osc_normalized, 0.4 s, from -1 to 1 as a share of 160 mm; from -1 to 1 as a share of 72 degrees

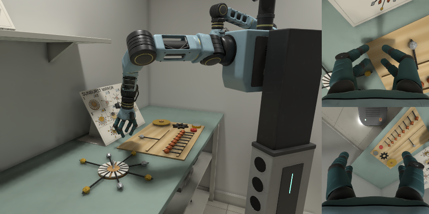R 323 40 443, 0 0 -100, 0 100 0, 112, tips 19 -66 131, 19 66 131, -19 66 131, -19 -66 131. L 344 519 78, 17 7 -98, 40 -92 0, 26, tips 18 22 131, 19 -21 131, -19 -22 131, -19 22 131. Base. Camera -693 732 464, 91 -35 -24, -36 -93 1

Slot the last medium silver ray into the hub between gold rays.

[0.000, 0.000, 0.000, 0.000, 0.000, 0.000, -1.00, 0.000, 0.000, 0.000, 0.000, 0.000, 0.000, 0.000, 0.000, 0.000, 0.000, 0.000, 0.000, 0.291, -0.366, -0.031, -0.004, 0.009, 0.215, 0.52, 0.000, 0.000, 0.000, 0.000, 0.000, 0.000, 0.000, 0.000, 0.000, 0.000, 0.000, 0.000, 0.000, 0.000, 0.000]
